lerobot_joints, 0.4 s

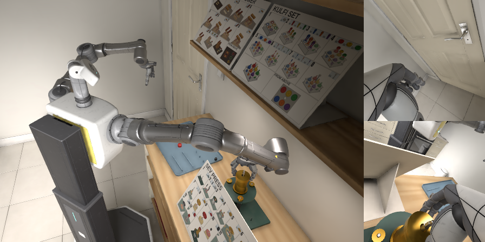R joints 33 117 -87 70 -20 89 32, 270 -711 197, -1 0 -100, 2 100 0, 58, tips 12 13 134, 26 87 136, 7 87 135, -11 46 60. L joints 97 47 -71 92 -112 93 -97, 661 82 319, 0 0 -100, -94 -35 0, 104, tips 9 10 133, 25 -112 135, 6 -113 135, -11 -113 131. Torso joints 754. Base. Camera -556 -848 1083, 70 40 -59, 49 -87 1
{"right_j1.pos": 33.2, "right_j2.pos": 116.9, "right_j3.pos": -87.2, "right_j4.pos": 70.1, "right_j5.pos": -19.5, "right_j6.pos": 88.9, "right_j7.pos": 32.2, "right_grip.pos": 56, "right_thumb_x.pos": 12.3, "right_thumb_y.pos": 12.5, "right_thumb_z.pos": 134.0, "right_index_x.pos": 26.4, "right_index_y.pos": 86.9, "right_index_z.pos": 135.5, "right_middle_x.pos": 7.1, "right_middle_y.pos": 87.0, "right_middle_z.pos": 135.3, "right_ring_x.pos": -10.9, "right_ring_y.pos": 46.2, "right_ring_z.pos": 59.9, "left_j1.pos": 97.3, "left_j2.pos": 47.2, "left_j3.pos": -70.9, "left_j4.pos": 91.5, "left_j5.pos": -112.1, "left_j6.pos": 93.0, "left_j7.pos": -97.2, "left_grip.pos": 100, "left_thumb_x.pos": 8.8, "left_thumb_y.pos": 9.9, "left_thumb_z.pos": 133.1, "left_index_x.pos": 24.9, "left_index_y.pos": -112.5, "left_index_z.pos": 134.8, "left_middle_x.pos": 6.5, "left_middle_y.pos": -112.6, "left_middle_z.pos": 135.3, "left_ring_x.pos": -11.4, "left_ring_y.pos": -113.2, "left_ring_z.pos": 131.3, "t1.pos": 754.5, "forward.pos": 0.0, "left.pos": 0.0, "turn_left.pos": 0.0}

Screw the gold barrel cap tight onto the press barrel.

{"right_j1.pos": 34.5, "right_j2.pos": 118.5, "right_j3.pos": -90.5, "right_j4.pos": 72.4, "right_j5.pos": -14.9, "right_j6.pos": 84.9, "right_j7.pos": 36.7, "right_grip.pos": 41, "right_thumb_x.pos": 14.3, "right_thumb_y.pos": 37.1, "right_thumb_z.pos": 130.2, "right_index_x.pos": 24.7, "right_index_y.pos": 76.4, "right_index_z.pos": 134.3, "right_middle_x.pos": 6.9, "right_middle_y.pos": 75.9, "right_middle_z.pos": 133.1, "right_ring_x.pos": -10.9, "right_ring_y.pos": 45.4, "right_ring_z.pos": 60.5, "left_j1.pos": 97.2, "left_j2.pos": 47.3, "left_j3.pos": -71.0, "left_j4.pos": 91.5, "left_j5.pos": -112.1, "left_j6.pos": 92.9, "left_j7.pos": -97.1, "left_grip.pos": 100, "left_thumb_x.pos": 8.8, "left_thumb_y.pos": 9.9, "left_thumb_z.pos": 133.1, "left_index_x.pos": 24.9, "left_index_y.pos": -112.5, "left_index_z.pos": 134.8, "left_middle_x.pos": 6.5, "left_middle_y.pos": -112.6, "left_middle_z.pos": 135.3, "left_ring_x.pos": -11.4, "left_ring_y.pos": -113.2, "left_ring_z.pos": 131.3, "t1.pos": 754.9, "forward.pos": 0.2, "left.pos": 0.0, "turn_left.pos": 0.0}
